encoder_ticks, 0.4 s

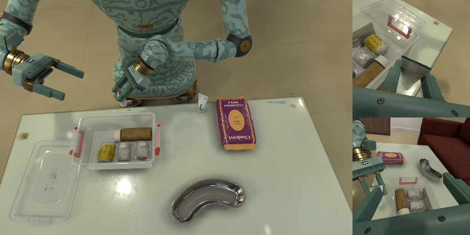R joints 22 42 8 125 -102 81 -98, 514 -198 310, 29 89 -35, 91 -15 38, 110. L joints 54 21 -76 120 28 -61 -141, 448 -105 161, 35 -73 -58, -90 -43 -1, 34. Torso joints 38. Camera 924 75 798, -50 2 -87, 7 100 -1
2302,2523,2140,3474,889,2970,932,110,2658,2293,1184,3410,2367,1359,441,34,38

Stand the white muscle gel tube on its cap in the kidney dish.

2302,2523,2139,3474,888,2970,932,110,2713,2320,1282,3469,2456,1237,531,28,38
